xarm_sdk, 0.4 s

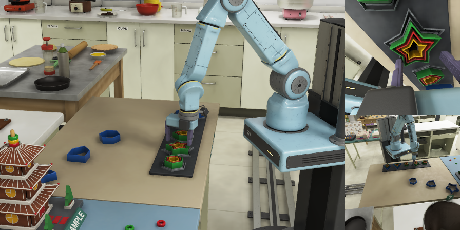R 457 45 847, 0 -1 -100, 74 -67 1, 72. Base. Camera 919 1495 1527, -25 -90 -36, -96 27 0
arm.set_servo_cartesian([456.9, 44.9, 847.0, 179.7, 0.1, 47.8])
arm.set_gripper_position(850)
base.move(0.0, 0.0, 0.0)

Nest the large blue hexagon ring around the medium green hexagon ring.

arm.set_servo_cartesian([486.9, 23.2, 865.4, 179.9, 0.2, 46.8])
base.move(0.0, -0.1, 0.0)
